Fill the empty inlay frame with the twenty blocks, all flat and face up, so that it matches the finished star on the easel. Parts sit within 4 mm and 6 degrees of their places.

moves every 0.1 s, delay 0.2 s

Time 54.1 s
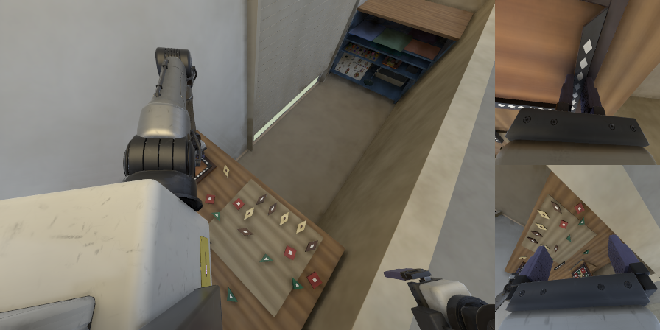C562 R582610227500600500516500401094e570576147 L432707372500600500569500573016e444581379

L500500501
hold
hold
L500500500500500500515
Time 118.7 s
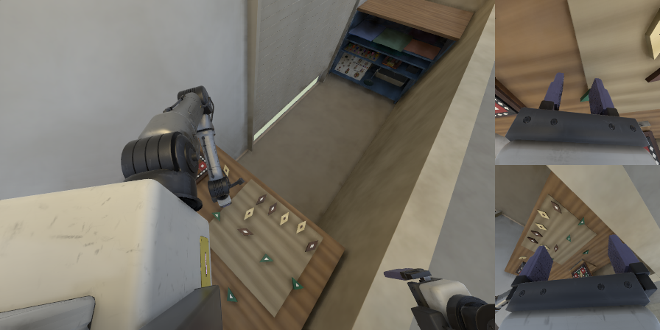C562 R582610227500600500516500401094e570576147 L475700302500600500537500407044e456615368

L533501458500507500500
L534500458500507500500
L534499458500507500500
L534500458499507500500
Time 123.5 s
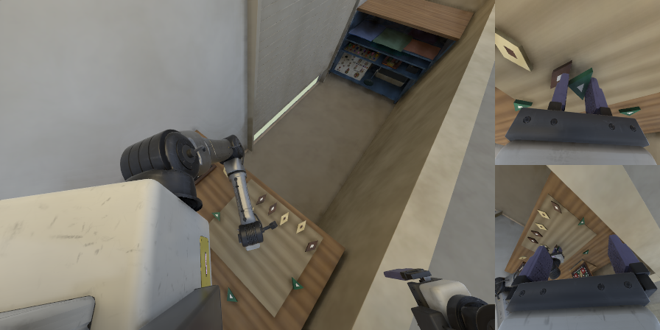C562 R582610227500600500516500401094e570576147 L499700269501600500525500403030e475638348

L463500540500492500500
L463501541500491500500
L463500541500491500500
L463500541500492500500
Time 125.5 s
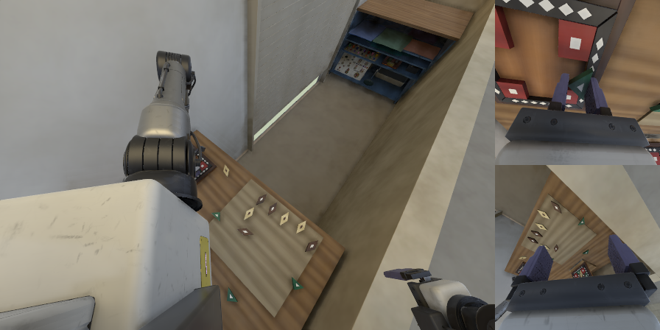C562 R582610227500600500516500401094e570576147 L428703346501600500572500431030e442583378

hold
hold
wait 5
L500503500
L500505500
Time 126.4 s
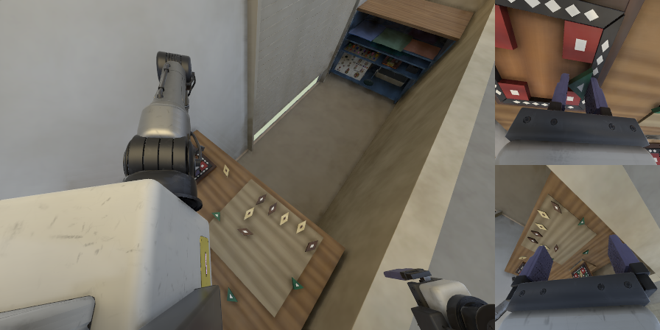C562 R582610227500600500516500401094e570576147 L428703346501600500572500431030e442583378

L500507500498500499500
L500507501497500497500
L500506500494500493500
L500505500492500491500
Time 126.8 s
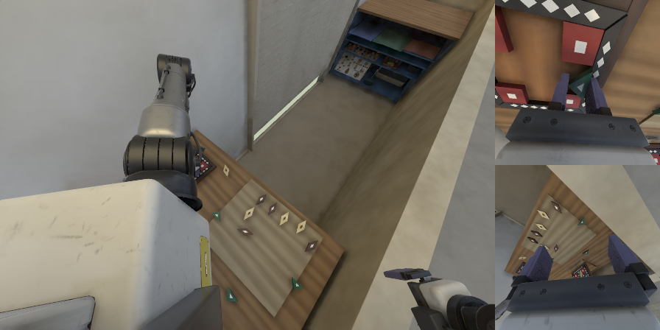C562 R582610227500600500516500401094e570576147 L428706347503600498572497431030e442585377

L500503499492500492500
L500502499494500494500
hold
L500500500499500499500
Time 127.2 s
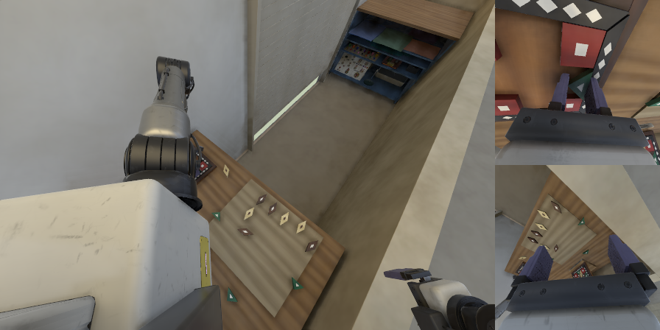C562 R582610227500600500516500401094e570576147 L428707346514598487571481432030e440586377

L500500500
hold
L500500500500500500514
L500500500500500500508
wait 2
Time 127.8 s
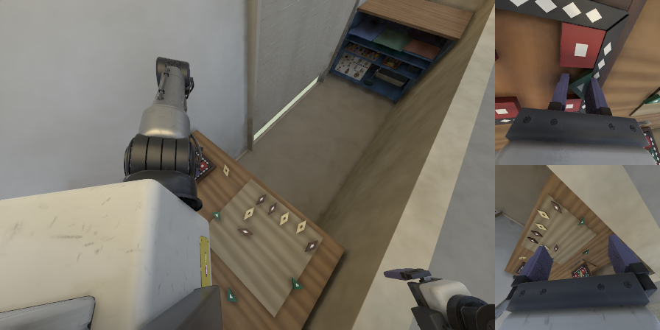C562 R582610227500600500516500401094e570576147 L428708346515598486571480432030e440586377

hold
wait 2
L502500498
L503500497
hold
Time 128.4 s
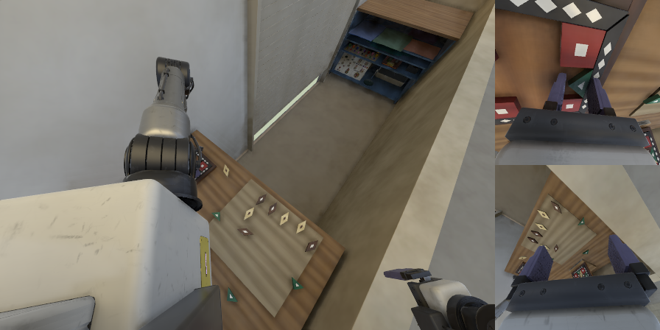C562 R582610227500600500516500401094e570576147 L428708346515598486571480432038e440587377

L501500499
hold
hold
L499500500
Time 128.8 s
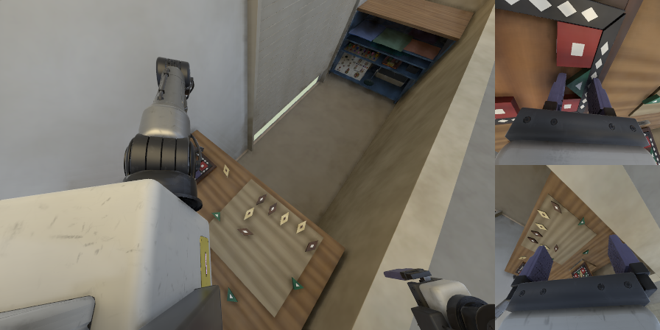C562 R582610227500600500516500401094e570576147 L429707346515598486571480432038e440587377

L498498502
L497492503
L498487502500499500506
L504487496500498501500
L511490488500496502500
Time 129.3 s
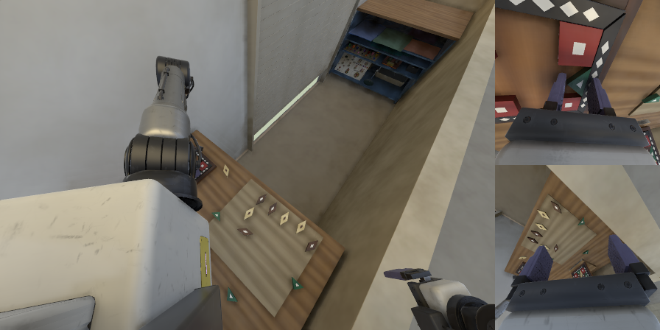C562 R582610227500600500516500401094e570576147 L428704346515598486571480433038e441584378

L520492480500493502500
L526493474500490503500
L531496467501488504500
L535499463501487504500
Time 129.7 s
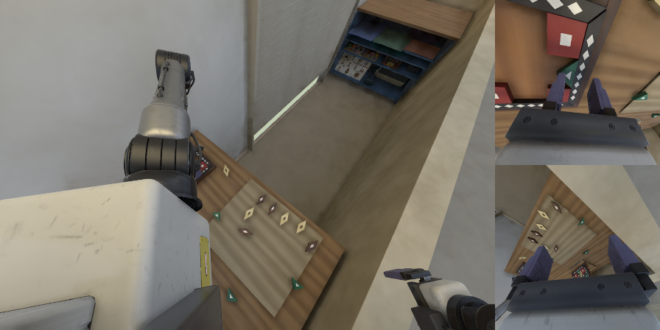C562 R582610227500600500516500401094e570576147 L436700339513598488578483440044e442582378

L537500461501486504500
L537500462501486504500
L536500462501486504500
L536501461501486504500
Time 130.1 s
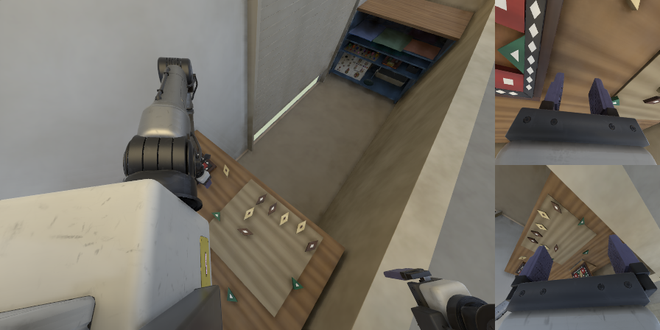C562 R582610227500600500516500401094e570576147 L449700325509599492588488455044e443590377

L537501461502486504500
L538500461502486504500
L537500462502486504500
L536500462502486503500e518545478
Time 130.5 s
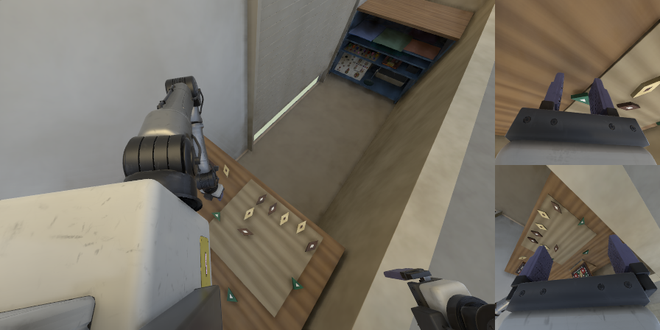C562 R582610227500600500516500401094e570576147 L465700308505600496596494474044e446607371

L537500462502486503500
L538500461503486503500
L537500461503486503500
L537500461503486503500
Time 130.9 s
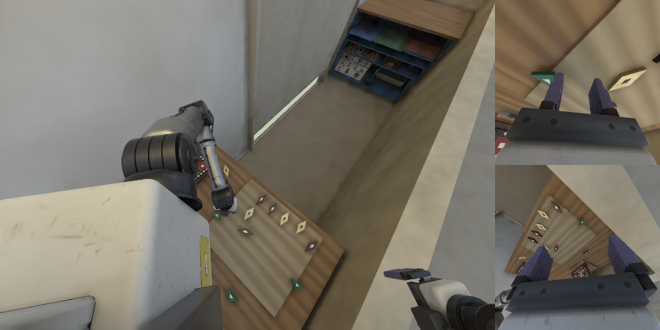C562 R582610227500600500516500401094e570576147 L481700291500600499600500495044e454627360

L537500462503486503500
L537500462503486502500
L537500462503486502500
L536500462504486502500
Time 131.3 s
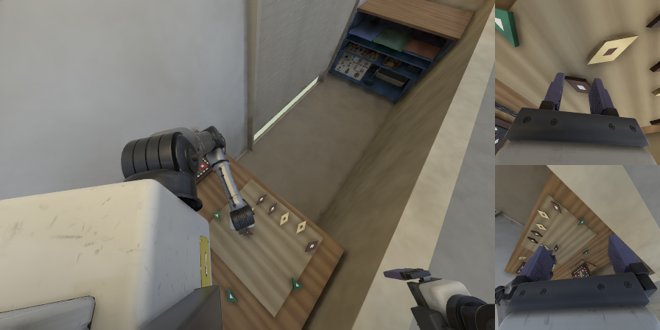C562 R582610227500600500516500401094e570576147 L499700272495600504598504519044e465644343

L537500462504486502500
L537500461504486502500
L537500461504486502500
L537499462504486501500
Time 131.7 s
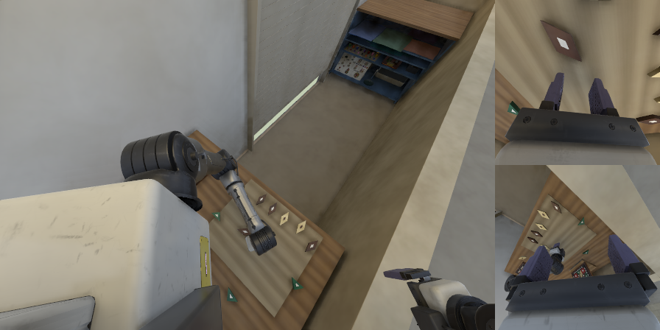C562 R582610227500600500516500401094e570576147 L515701256490599508592506539044e477654322

L537499462504486501500
L537500462504486501500
L537500461504486501500
L536500462505487501500
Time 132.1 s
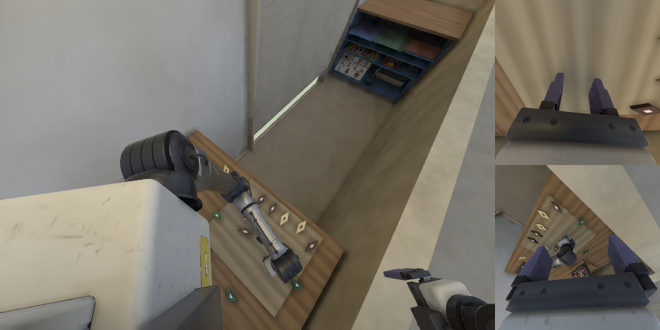C562 R582610227500600500516500401094e570576147 L531700239485598512581505558044e490657300

L533501466505488500500
L528503471504490500500
L522505477503492500500
L517506483502494500500
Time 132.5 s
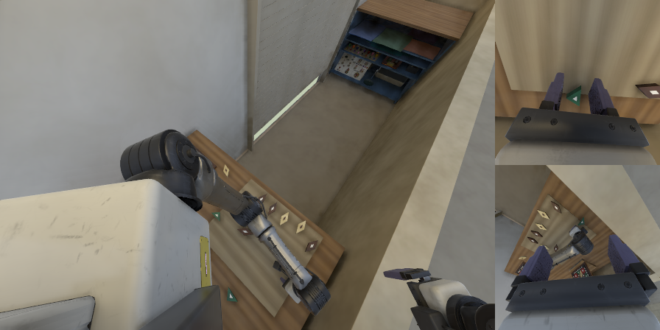C562 R582610227500600500516500401094e570576147 L545701224481597516569502572044e502653280

L512505489501496499500
L507503493500497499500
hold
L501501499500500500500
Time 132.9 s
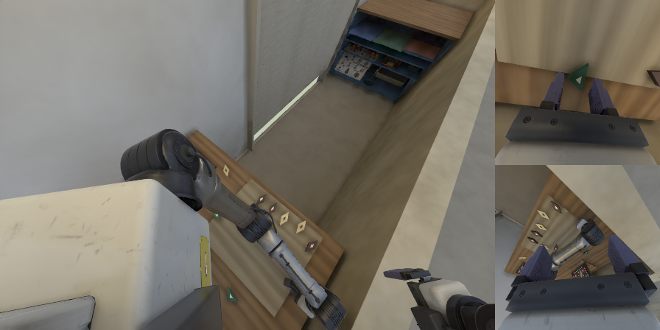C562 R582610227500600500516500401094e570576147 L551703219480597517564500576044e506650272

L500501501
hold
hold
hold
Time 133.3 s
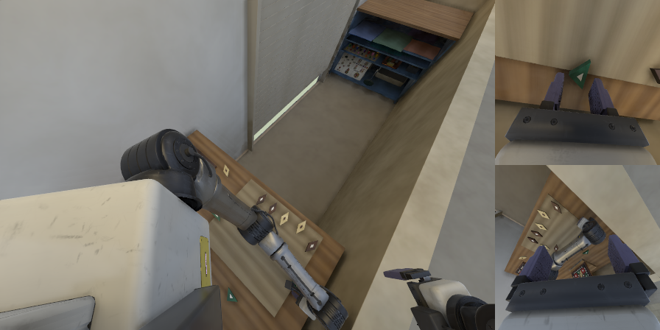C562 R582610227500600500516500401094e570576147 L551703218480597516564500577044e506650271

hold
L498506501502499500500
L496512502503499500500
L496513502
L498509502
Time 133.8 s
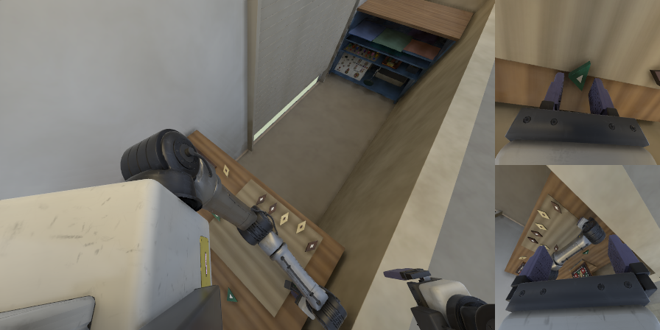C562 R582610227500600500516500401094e570576147 L550707219480596519563498577044e506650271

L499506501
L500504501
hold
L500500500
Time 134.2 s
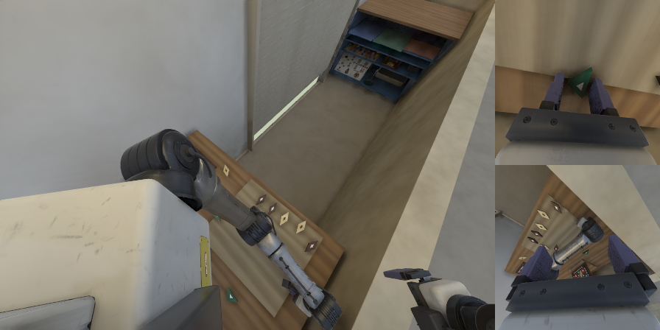C562 R582610227500600500516500401094e570576147 L550709219480596519563498577044e505650270

L500500500500500500460
L500500500500500500460
L500500500500500500460
L500500500500500500461
hold
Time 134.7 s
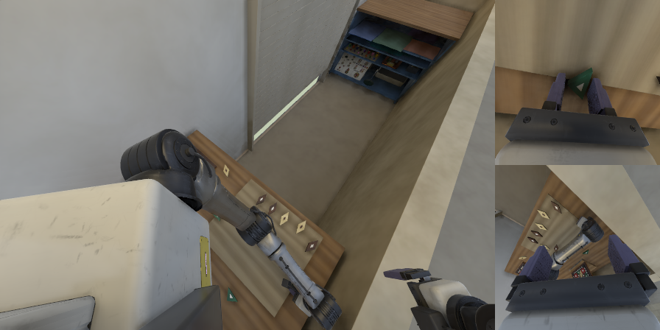C562 R582610227500600500516500401094e570576147 L550709219480596519563498577030e505650271

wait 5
L499500499
hold
hold
hold
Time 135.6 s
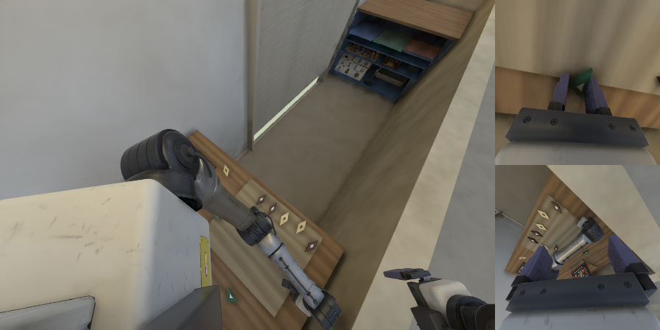C562 R582610227500600500516500401094e570576147 L549709219480596519563498577030e505650270

L500493500
L499486501
L495484507
L489485513500500499500
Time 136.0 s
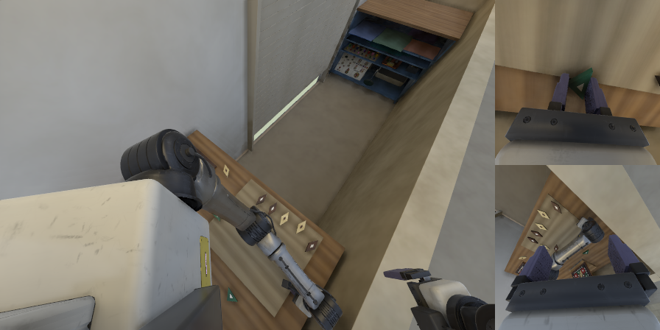C562 R582610227500600500516500401094e570576147 L549705219480596519563498577030e505650271

L482487522499501499500
L476489529
L471494536499500499500
L467498540499500499500
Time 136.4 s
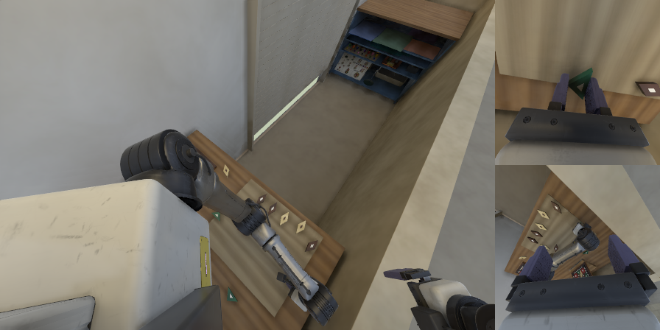C562 R582610227500600500516500401094e570576147 L542700228482597518564498577030e498655282

L465501543499501499500e468508548
L465501543498501499500e468504548
L465501543
L465501542499500499500
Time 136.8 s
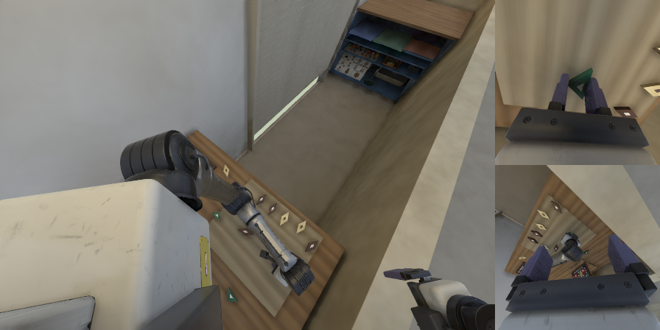C562 R582610227500600500516500401094e570576147 L526700248485598515565499576030e484659302

L465501541499500499500
L466500542499501499500
L466500542498501499500
L466500542498500499500
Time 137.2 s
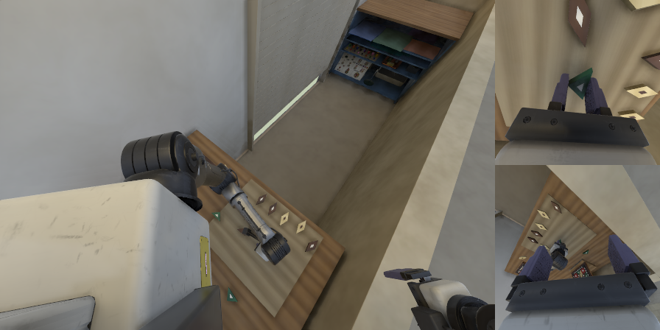C562 R582610227500600500516500401094e570576147 L513700264486598513565499576030e469656322

L465500542499500499500
L465501542499501498500
L466501541498501498500
L466500541
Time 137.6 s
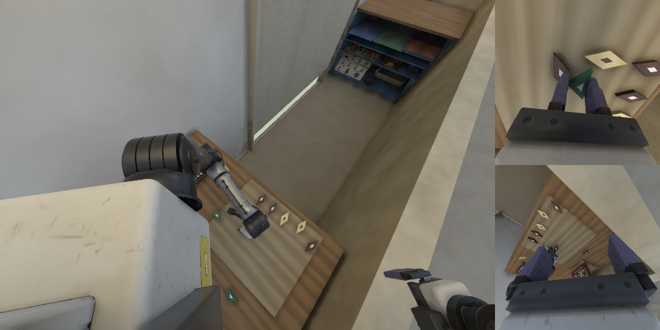C562 R582610227500600500516500401094e570576147 L496700284489599511566499575030e453645341

L466500542499500499500
L466500542499501498500
L466500542498501498500
L466500541
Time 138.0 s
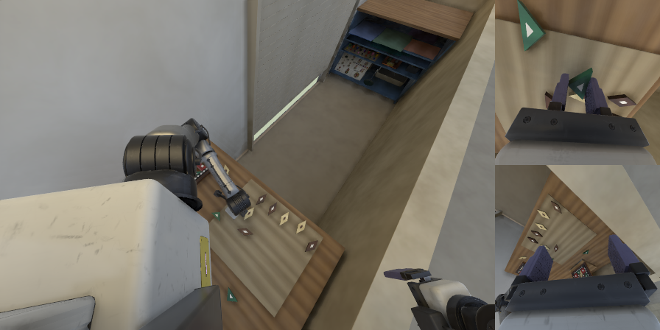C562 R582610227500600500516500401094e570576147 L481700302491599509567499575030e441627358

L466500541498500499500
L466500541498501499500
L465500542499501499500
L466500542499501498500
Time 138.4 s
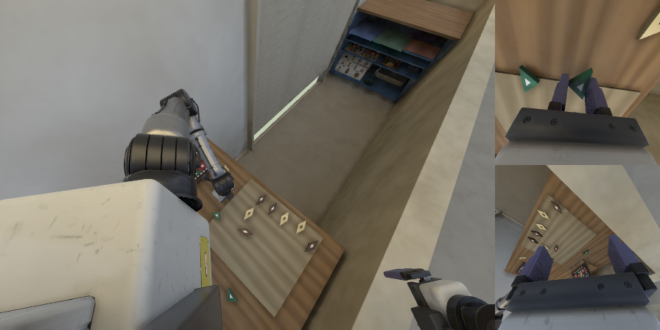C562 R582610227500600500516500401094e570576147 L468700318493600506567500574030e437604371

L466500541498500498500
L465500542498500499500
L465500542499501499500
L466500541499501499500
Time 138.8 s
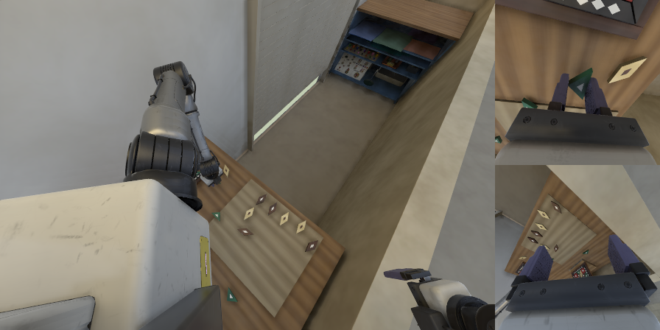C562 R582610227500600500516500401094e570576147 L453700336496600504567500574030e441586377

L466500541498500499500
L466500541498500498500
L469501537
L473503532499501499500
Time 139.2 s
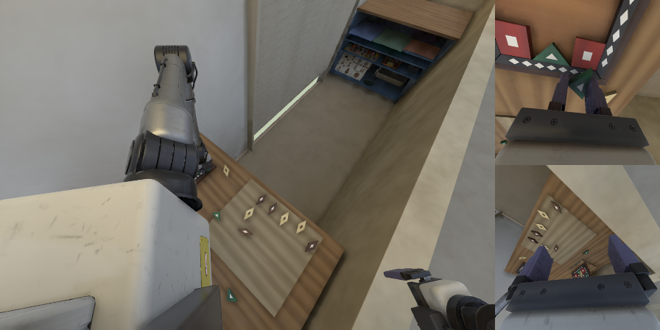C562 R582610227500600500516500401094e570576147 L439700354498600501568500573030e445576379

L479506526
L484506520
L489505512
L493504507
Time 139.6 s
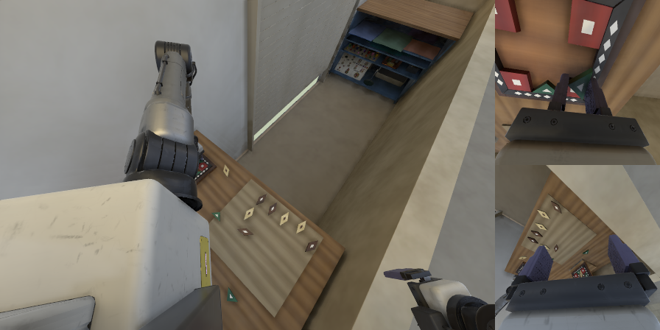C562 R582610227500600500516500401094e570576147 L429702366499600500569500573030e444577379

hold
hold
hold
hold
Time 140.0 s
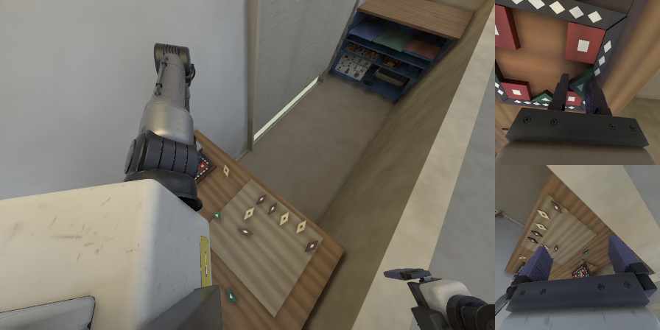C562 R582610227500600500516500401094e570576147 L427703367499600501569500573030e443577379

hold
L500500500499500499500
hold
L500500500500500500500
hold
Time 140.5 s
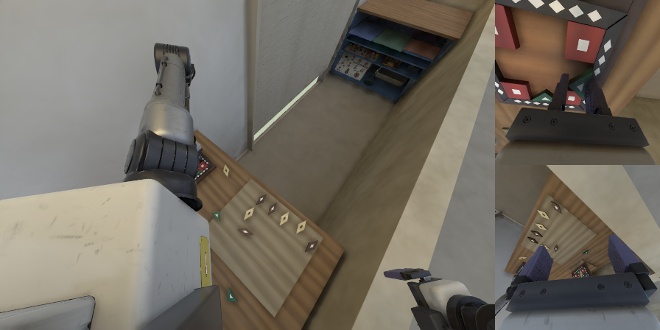C562 R582610227500600500516500401094e570576147 L427703367500600500569500573030e443577379

hold
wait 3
L501500501
hold
hold
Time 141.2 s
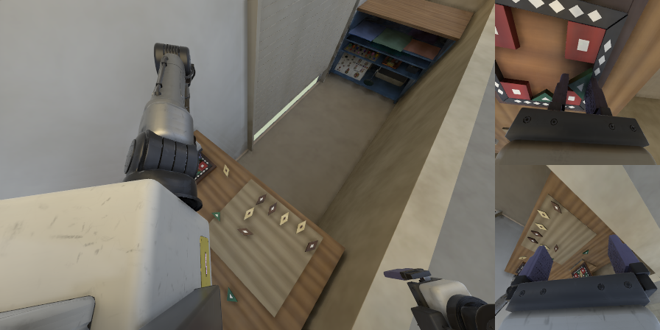C562 R582610227500600500516500401094e570576147 L427703368500600500569500573030e443577379

hold
L500502501500500499500
L501504501
L501506500501500498500
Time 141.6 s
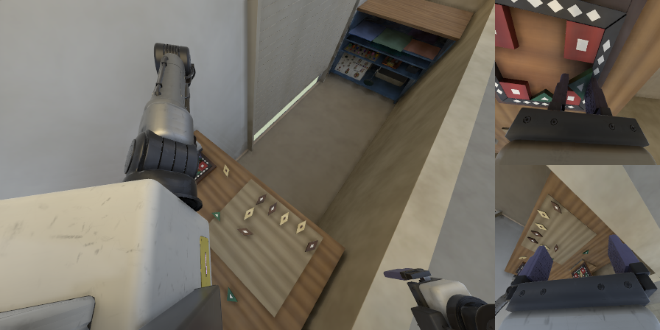C562 R582610227500600500516500401094e570576147 L427704368500600500569500573030e443578379

L500506500502500497500
L500506500504500495500
L500505500507500494500
L500504500507500494500
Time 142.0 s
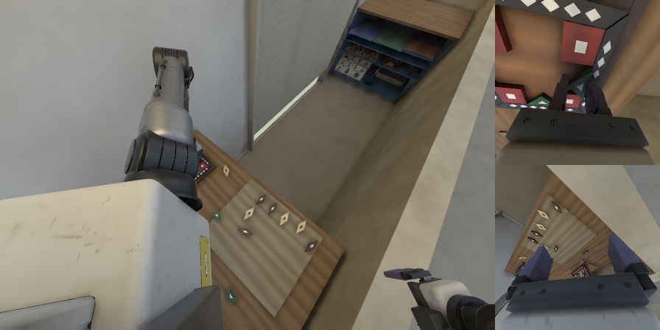C562 R582610227500600500516500401094e570576147 L428706368505600503569494572030e441580378

L500503500505500496500
hold
L501500501501500499500
hold
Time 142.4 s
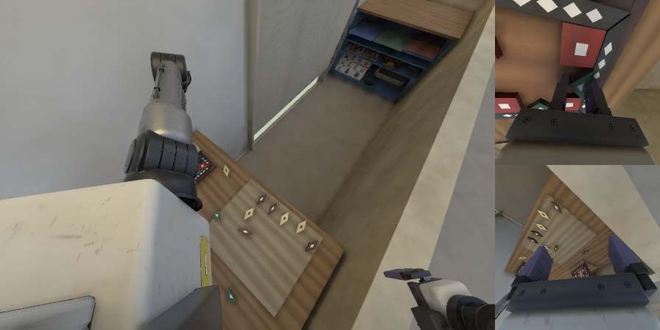C562 R582610227500600500516500401094e570576147 L428707368511599511568485572030e439582377

hold
L500500500500500500515
L500500500500500500508
hold
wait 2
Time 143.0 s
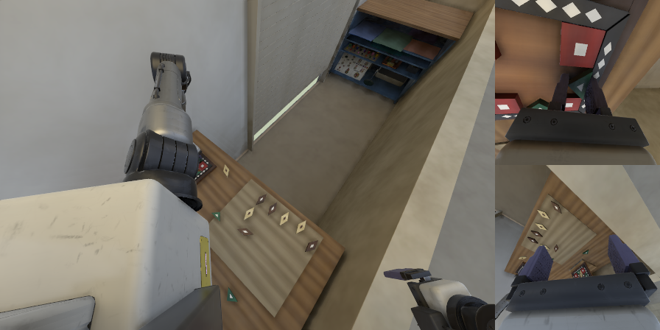C562 R582610227500600500516500401094e570576147 L428707368511599511568484572030e439583377

hold
hold
L502500502
L503500503
L503500503
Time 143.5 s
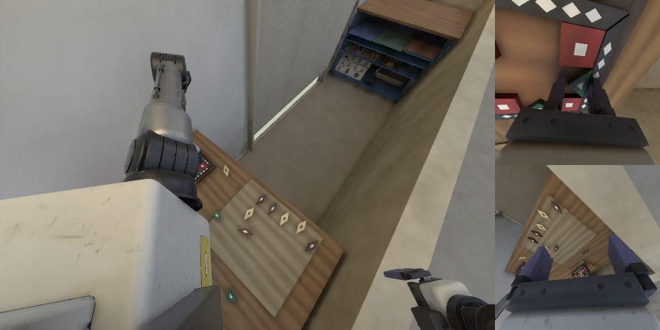C562 R582610227500600500516500401094e570576147 L428707369511599511568484572038e439582377

hold
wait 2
L500500500
L498498498
L497493497
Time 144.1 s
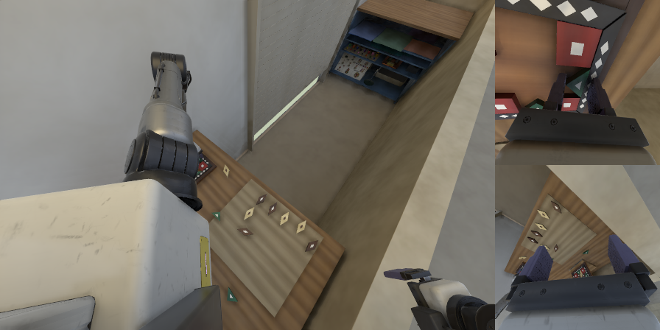C562 R582610227500600500516500401094e570576147 L429707369511599511568485572038e439582377

L498488496500500500506
L502487491499500500500
L506490484
L511493475499499501500
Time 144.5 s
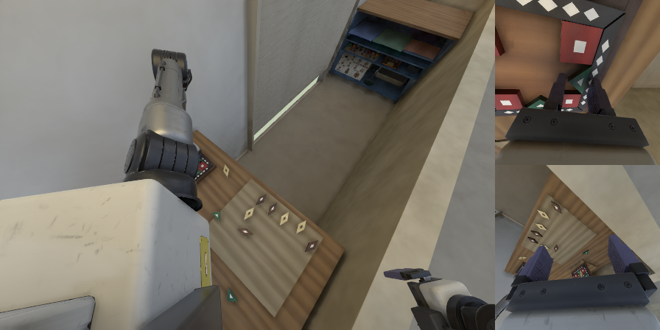C562 R582610227500600500516500401094e570576147 L428703367511599510568485572038e441579378

L515494466499499502500
L519496459498500502500
L522499454498500502500
L522501451498499502500
